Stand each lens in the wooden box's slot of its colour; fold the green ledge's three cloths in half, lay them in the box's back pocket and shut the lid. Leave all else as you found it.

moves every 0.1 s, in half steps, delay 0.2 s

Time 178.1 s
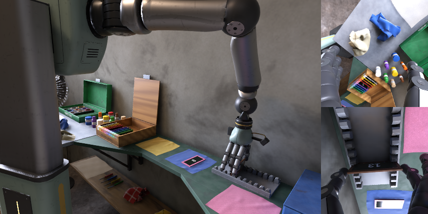C514 R584600435500600500429501429104t500438646i523587640m500559648r477587641e553474391 L353538543500600500506500600126t500576645i523426647m500426647r477426647e290454510

Rr500498501
R498496498i500497502r500497501
R499492496i500496502
R499486496
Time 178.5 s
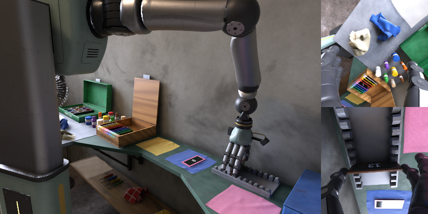C514 R584600435500600500429500429104t500438646i523581643m500559648r477580644e553474391 L353538543500600500506500600126t500576645i523426647m500426647r477426647e290454510

R500482498
R500478498
R499474496
R499470496
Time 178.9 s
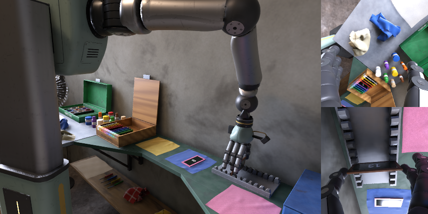C514 R584597434500600500429500430104t500438646i523578645m500559648r477578645e553474389 L353538543500600500506500600126t500576645i523426647m500426647r477426647e290454510

R500464498
R500464498
R498468500
R494464501
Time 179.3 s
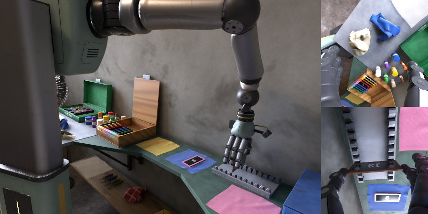C514 R584591434501600500429501430104t500438646i523578645m500559648r477577645e551473385 L353538543500600500506500600126t500576645i523426647m500426647r477426647e290454510

R493452504
R478454513500498500500
R459468527
R443482539
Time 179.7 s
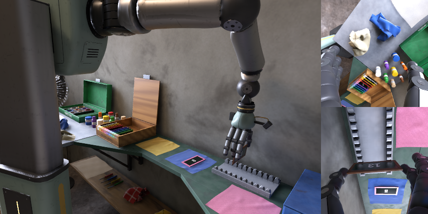C514 R583583434500600500429501429104t500438646i523578645m500559648r477577645e549472382 L353538543500600500506500600126t500576645i523426647m500426647r477426647e290454510

R438492544
R436498544
R436500544e511508524
R437498542500500502500e514508528
